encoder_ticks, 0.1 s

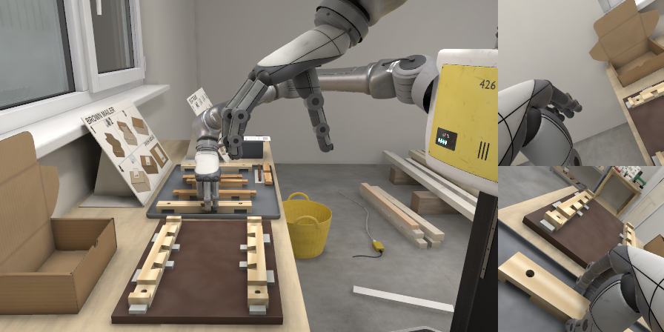R joints 62 69 -71 93 118 -51 -57, 633 -315 27, 0 0 -100, 19 98 0, 30, tips 15 28 134, 25 74 135, 6 74 135, -11 43 65. L joints 94 72 -66 106 -101 80 -123, 603 202 331, 0 0 -100, -100 0 0, 104, tips 9 10 133, 25 -112 135, 6 -113 135, -11 -113 131. Torso joints 613. Base. Camera 743 645 448, -21 -93 -31, -98 22 1
2751,2836,1235,3107,3389,1463,1401,30,15,28,134,25,74,135,6,74,135,-11,43,65,3114,2871,1293,3258,904,2958,647,104,9,10,133,25,-112,135,6,-113,135,-11,-113,131,613,0,0,2048

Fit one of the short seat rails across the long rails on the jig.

2751,2836,1235,3107,3388,1464,1401,16,18,58,124,24,58,131,6,61,130,-11,44,62,3114,2871,1293,3258,904,2958,647,104,9,10,133,25,-112,135,6,-113,135,-11,-113,131,613,0,0,2048
